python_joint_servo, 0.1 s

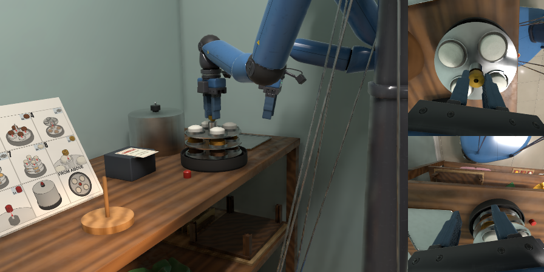R joints 0 -40 143 0 -94 0, 232 -215 163, 17 0 -99, 0 100 0, 57. L joints -48 25 82 0 -106 103, 411 -158 166, 0 0 -100, -81 58 0, 27. Torso joints 786. Base. Camera 55 1144 398, 28 -94 -22, -96 -28 -4
right.servo_j([0.000, -0.692, 2.492, 0.002, -1.632, 0.000])
right.gripper.move(0.057)
left.servo_j([-0.846, 0.428, 1.429, -0.002, -1.859, 1.793])
left.gripper.move(0.027)
torso.move(0.786)
base.move(0.000, 0.000, 0.000)

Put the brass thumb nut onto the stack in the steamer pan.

right.servo_j([0.002, -0.690, 2.492, 0.003, -1.634, -0.002])
left.servo_j([-0.846, 0.430, 1.422, -0.002, -1.853, 1.330])
left.gripper.move(0.000)
